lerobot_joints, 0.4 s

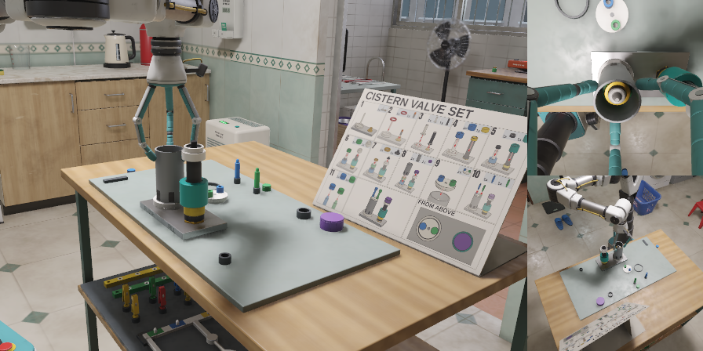R joints 73 101 -73 123 -89 87 -22, 309 -431 941, -1 -1 -100, -72 -69 2, 56, tips 0 -32 199, 31 19 199, -30 17 199. Torso joints 347. Base. Camera -410 -1216 1240, 76 57 -31, 61 -80 3
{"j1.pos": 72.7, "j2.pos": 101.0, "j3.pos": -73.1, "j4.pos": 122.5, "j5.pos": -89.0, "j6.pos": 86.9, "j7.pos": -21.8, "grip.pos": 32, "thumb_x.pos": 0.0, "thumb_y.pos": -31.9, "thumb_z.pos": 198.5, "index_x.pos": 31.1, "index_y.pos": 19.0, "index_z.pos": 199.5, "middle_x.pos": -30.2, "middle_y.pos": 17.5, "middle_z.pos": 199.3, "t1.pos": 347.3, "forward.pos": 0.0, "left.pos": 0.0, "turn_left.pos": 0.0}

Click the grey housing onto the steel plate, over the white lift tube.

{"j1.pos": 73.3, "j2.pos": 100.6, "j3.pos": -71.8, "j4.pos": 122.0, "j5.pos": -88.1, "j6.pos": 89.0, "j7.pos": -21.8, "grip.pos": 37, "thumb_x.pos": 0.0, "thumb_y.pos": -38.8, "thumb_z.pos": 198.4, "index_x.pos": 36.1, "index_y.pos": 21.6, "index_z.pos": 199.1, "middle_x.pos": -35.4, "middle_y.pos": 20.6, "middle_z.pos": 199.1, "t1.pos": 347.4, "forward.pos": -0.1, "left.pos": 0.1, "turn_left.pos": 0.0}
